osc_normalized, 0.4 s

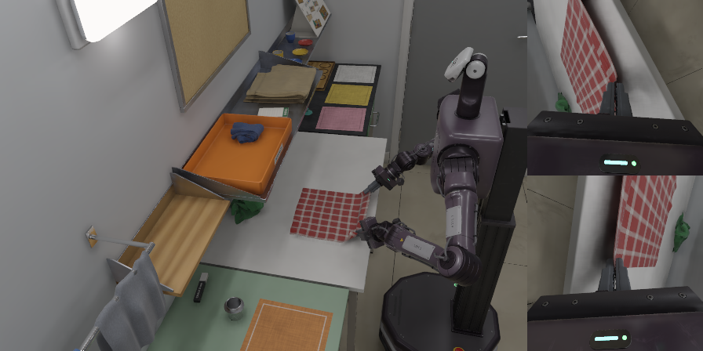R 369 -128 29, 70 32 -64, 58 27 77, 2. L 371 130 28, 52 -57 -64, -43 47 -77, 2. Base. Camera 258 1483 1324, 27 -76 -59, -96 -28 -8

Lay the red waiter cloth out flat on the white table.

[-0.046, 0.002, -0.038, 0.000, 0.000, 0.000, 0.93, -0.043, 0.004, -0.034, 0.000, 0.000, 0.000, 1.00, 0.000, 0.000, 0.000]
